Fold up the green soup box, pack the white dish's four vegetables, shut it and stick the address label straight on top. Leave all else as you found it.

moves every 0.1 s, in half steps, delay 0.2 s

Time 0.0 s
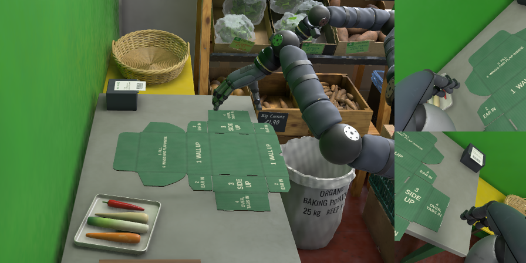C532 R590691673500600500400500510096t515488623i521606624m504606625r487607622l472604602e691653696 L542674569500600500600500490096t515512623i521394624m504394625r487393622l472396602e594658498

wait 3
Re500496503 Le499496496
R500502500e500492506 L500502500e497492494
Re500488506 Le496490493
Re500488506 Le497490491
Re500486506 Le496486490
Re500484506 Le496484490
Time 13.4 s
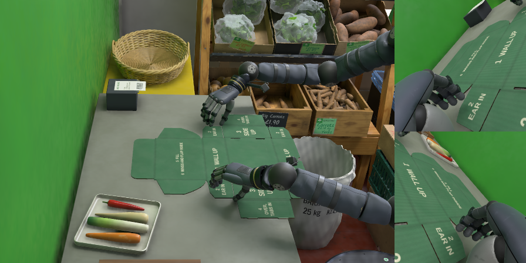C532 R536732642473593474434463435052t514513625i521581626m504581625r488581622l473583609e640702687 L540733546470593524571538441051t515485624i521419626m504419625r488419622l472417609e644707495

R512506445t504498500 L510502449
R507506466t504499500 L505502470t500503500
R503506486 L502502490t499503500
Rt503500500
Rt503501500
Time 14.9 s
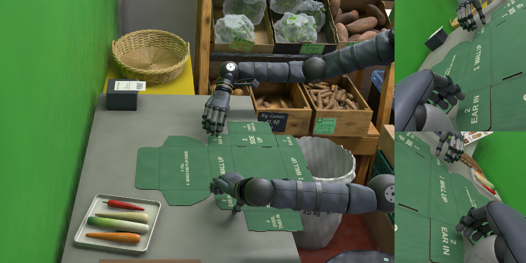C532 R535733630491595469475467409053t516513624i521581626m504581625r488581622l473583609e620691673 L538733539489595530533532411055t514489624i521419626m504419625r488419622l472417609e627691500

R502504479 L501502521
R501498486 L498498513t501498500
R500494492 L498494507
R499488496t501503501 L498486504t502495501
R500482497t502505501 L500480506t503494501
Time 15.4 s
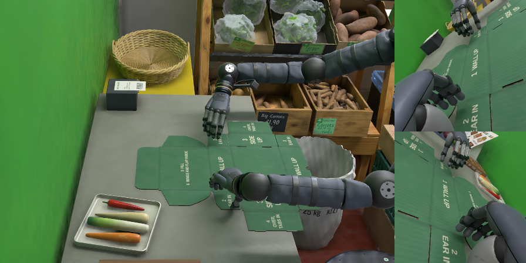C532 R535732627491595469475468409057t513509624i521581626m504581625r488581622l473583609e620692672 L539732542489595530533532411056t513491624i521419626m504419625r488419622l472417609e627692501

R502474493t502506500 L500474508t503493500
R500470489t502508500 L500470511
R501466483t503509500 L499464517503500500500t503491500
R501464477t504511500 L499462523t504490500
R501466469t504513499 L499464531t504488500
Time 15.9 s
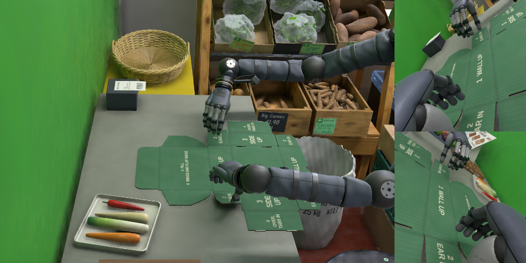C532 R535726625491595469475468409059t513507625i521581626m504581625r488581622l473583609e620691673 L539726544488595530533532411058t513492625i521419626m504419625r488419622l472417609e627691500

R501472469t505515499 L499470531t505487499
R500482494t505517499 L500482506t506485499
R499498525t506517499 L501498475t506485499
R497520547t505513499e506496519 L500518453t505489499
R497536549t501500500 L502534449t500501500
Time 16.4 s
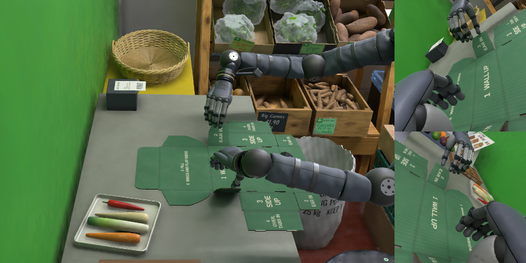C532 R535720625491595469475468409045t517521624i521581626m504581625r488581622l473583609e620690674 L539720544489595530533532411045t518479624i521419626m504419625r488419622l472417609e626690499

R499550537t498492501 L504550463t497507501
R501558521t497491501 L501558480t497508501
R500540508t498493501 L499540493t498506501
Rt499497500 Lt499503500
hold
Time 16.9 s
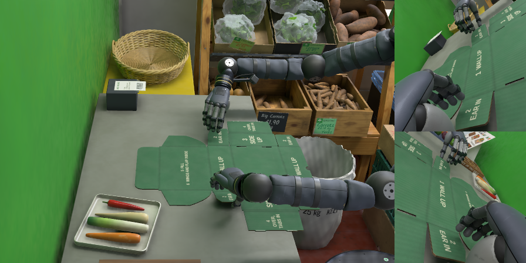C532 R535731632491595469474467409052t515514625i521581626m504581625r488581622l473583609e620691674 L539731538489594531533533411052t516486625i521419626m504419625r488419622l472417609e627691499

hold
hold
hold
hold
R499500499
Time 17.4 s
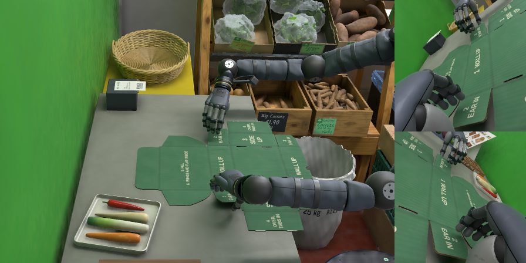C532 R535731632491595469475468409052t515513624i521581626m504581625r488581622l473583609e620691674 L539731538488594531533533411053t515487624i521419626m504419625r488419622l472417609e627691499

hold
hold
hold
R499500484500504500500 L498500515500496500500
R500500467500508500500 L496500534500494500500
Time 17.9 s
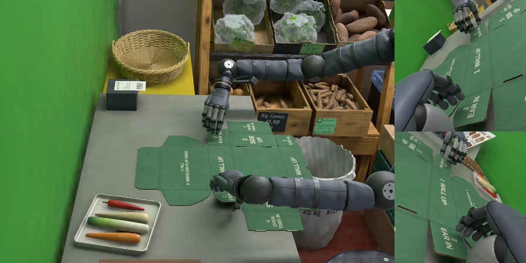C532 R535731631491595469474468409052t515513624i521581626m504581625r488581622l473583609e620691674 L539731538488594531533533412053t515487624i521419626m504419625r488419622l472417609e627691499

R502496460 L497496541500496500500
R501488463500504500500 L497486538500496500500
R500476467500508500500 L496476534500490500500
R500470470500516500500 L496470531500484500500e510506488
R498470469500522500500 L496470531500478500500t500498500
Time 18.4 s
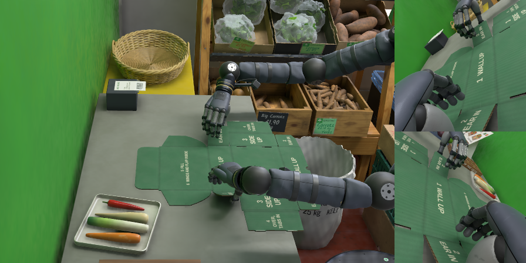C532 R535728623489595470469468411054t515512624i521581626m504581625r488581622l473583609e622693673 L538728547487595530538532414054t515488624i521419626m504419625r488419622l472417609e628694501

R498474466500524500500 L496474534500476500500
R497480462499524501500t500502500 L496480537500476500500
R499486460499524501500t501502500 L493486539501476501500t501498500
R499492460500524500500e506506500 L493492539501476501500
R497498459500522500500 L496498539500478500500t501497500
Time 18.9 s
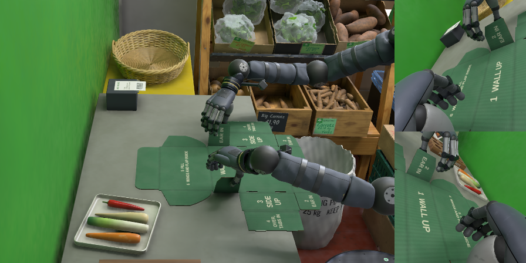C532 R534722612482595473449468421053t514512624i521581626m504581625r488581622l473583609e625696674 L536722557480595526558533425054t514488624i521419626m504419625r488419622l472417609e631696499

R499506460500522500500t501502500 L496506539500478500500
R500514462499524499500t501503500 L494512538500476500500
R498520466499524501500 L496520534500476500500
R498522472499522501500 L496524528501478501500t502497500
R499520479500514500500 L498520521501486501500
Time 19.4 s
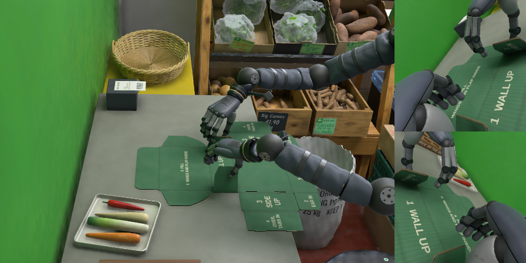C532 R533725603477595477433467434052t514513624i521581626m504581625r488581622l473583609e626700671 L534725566475595521572532439052t514486624i521419626m504419625r488419622l472417609e632700504

R500514489 L500514511
R500506494 L498506504t501499500
Rt501501500 Lt501500500
L500500500
Rt501500501 Lt500501500
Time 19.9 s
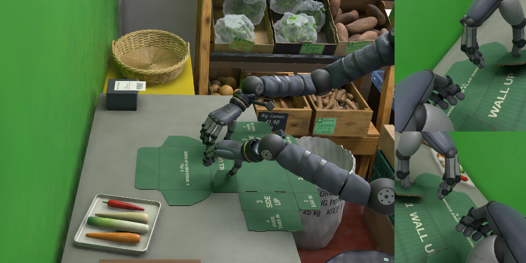C532 R533727600476595478430468436051t515515624i521581626m504581625r488581622l473583609e627702668 L534727569474594520575533442051t516485624i521419626m504419625r488419622l472417609e633702507

R500496503t502495501i500503500m500504500r500503500l500504500 L501496499
R501470513500502500500t502485500i500512500m500512500r500512500l500509499 L505472487500498500500
R508440523499504501500t501482499i500512500m500512500r500512500l500509499 L511446476499496499500t500501500
R531426528494504505500t500484499 L526434478493494493500t500501500
R558434528490504510500t499494499l500503499 L543442490488492484500t500501500
R590466515485502516500t499502500 L559480516483492472500
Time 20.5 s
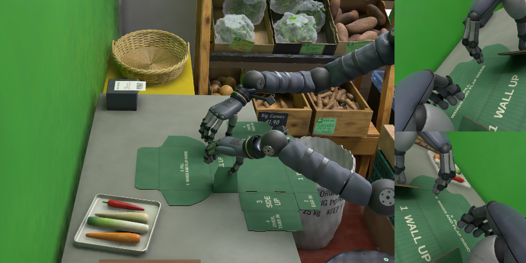C532 R534719603475594478429466438077t516500625i521592626m504592626r488592622l472592608e628700674 L536720565475595519576531443052t515486624i521419626m504419625r488419622l472417609e632700503

R616496502479502522500 L568524538477494464500
R628512494477500522500 L563552545477496467500
R631514491475498523500t500502500 L550562536481496474500
R631516491476498525500 L529568519489496483500
R631516491476500525500 L511566506
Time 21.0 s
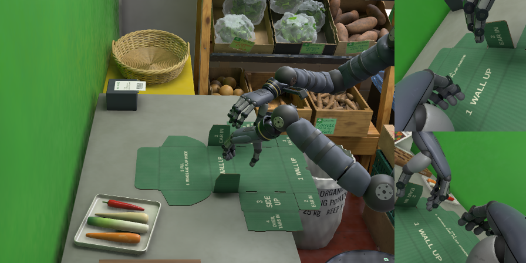C532 R565713604457581461438442448079t515499624i521593626m504593625r488594622l472595607e657712687 L553724572501600499584498446052t515487624i521419626m504419625r488419622l472417609e630699508

R629516489476500525500 L501550499
R628518491476500525500 L499532499
R622526490478500523500 L500524500
R609538491481502520500 L501524501
R568560491490504512500 L503524500
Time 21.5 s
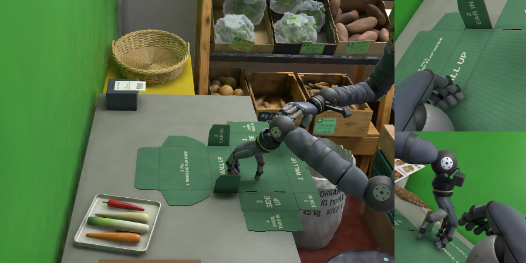C532 R599717601440559446454420463078t515500624i521593626m504593625r488594622l472595607e698714689 L555735573503600498584496447051t515487624i521420625m504420625r488419622l472417609e632703510

R523582492500508503500
R485582492507508496500
R466568493509506495500 Li501498500
R455538495
R452514498 Lm500498501
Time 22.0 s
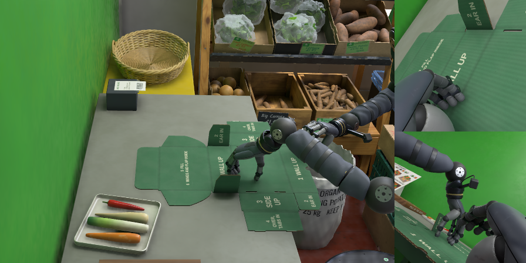C532 R605734599435556449455417466078t515500624i521593626m504593625r488594622l472595607e706716683 L555735573502600499585498447051t515487624i520421625m504421625r488419622l472417609e633703509

R467504500501500499500 Li502497501
R487502501 Lm500497501
Li502496501
hold
Li502496501m500497501
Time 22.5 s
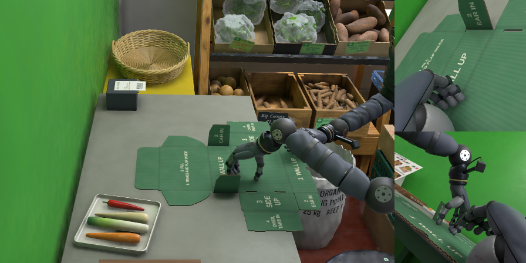C532 R599736599435557450455418465078t515500624i521593626m504593625r488594622l472595607e701718682 L555735573502600499585498447051t515487624i521421625m504421625r488419622l472417609e633703509

hold
R497502500
R496504501 Li501495501
Lm499497501
hold
Lm499496501
Li502495501
R497494500 Lm499496502
R499484501 Li502494501
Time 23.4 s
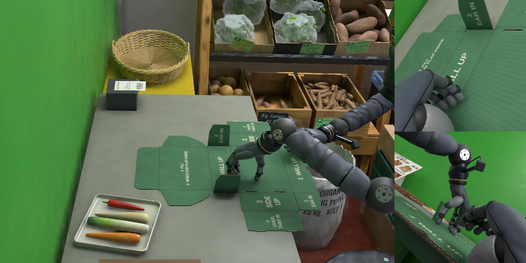C532 R599736599435557450455418465078t515500624i521593626m504593625r488594622l472595607e701718682 L555735573502600499585498447052t515487624i521421625m504420625r488419622l472417609e633703509

R499476501
R499472501 Lm500497501
R497466500501502499500
R493462498503502497500
R485460498505504493500
